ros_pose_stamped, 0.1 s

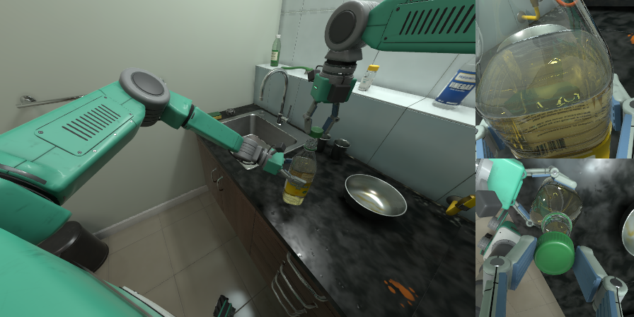R 567 -5 318, 0 0 -100, 37 -93 0, 36. L 571 -11 139, 11 -96 -26, -99 -11 0, 77. Base. Camera 122 37 539, 70 31 -65, 41 -91 0
right_pose: {position: {x: 0.5671, y: -0.0047, z: 0.3181}, orientation: {x: 0.982, y: 0.190, z: 0.002, w: 0.002}}
right_gripper: {position: 0.0357}
left_pose: {position: {x: 0.5711, y: -0.0109, z: 0.1388}, orientation: {x: 0.593, y: -0.529, z: 0.451, w: 0.406}}
left_gripper: {position: 0.0775}
base: {forward: 0.0000, left: 0.0000, turn_left: 0.000}

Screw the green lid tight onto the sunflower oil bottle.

right_pose: {position: {x: 0.5718, y: -0.0052, z: 0.3046}, orientation: {x: 0.982, y: 0.190, z: 0.000, w: -0.002}}
right_gripper: {position: 0.0260}
left_pose: {position: {x: 0.5718, y: -0.0113, z: 0.1382}, orientation: {x: 0.593, y: -0.529, z: 0.451, w: 0.406}}
left_gripper: {position: 0.0727}
base: {forward: 0.0000, left: -0.0001, turn_left: 0.000}
